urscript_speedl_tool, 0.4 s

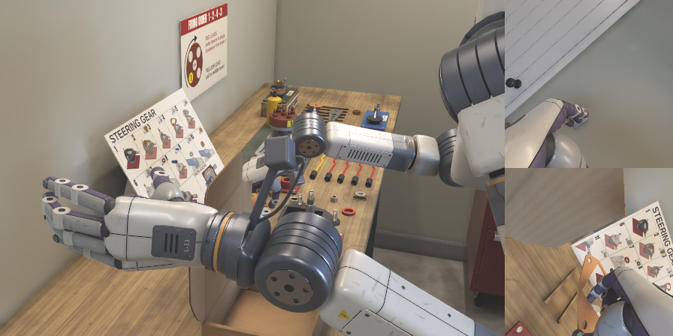R 29 603 1210, 5 93 36, -99 1 10, 26, tips 15 18 124, 15 74 125, 6 44 65, -10 41 57, -21 41 52. L -145 267 574, -58 -3 82, 81 9 58, 96, tips 15 12 123, 21 -106 124, 4 -106 125, -13 -107 122, -28 -104 102. Base. Camera 725, 1 39 92, 100 -2 0

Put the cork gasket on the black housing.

speedl(in_tool([-0.133, -0.117, -0.086, 0.00, 0.07, 0.05]), a=5) # right
rq_move(227) # right
set_thumb([0.000, 0.000, 0.000]) # right
set_index([0.000, 0.000, 0.000]) # right
set_middle([0.000, 0.000, 0.000]) # right
set_ring([0.000, 0.000, 0.000]) # right
set_little([0.000, 0.000, 0.000]) # right
speedl(in_tool([0.000, 0.000, 0.000, 0.00, 0.00, 0.00]), a=5) # left
rq_move(0) # left
set_thumb([0.000, 0.000, 0.000]) # left
set_index([0.000, 0.000, 0.000]) # left
set_middle([0.000, 0.000, 0.000]) # left
set_ring([0.000, 0.000, 0.000]) # left
set_little([0.000, 0.000, 0.000]) # left
set_base([0.000, 0.000, 0.000])
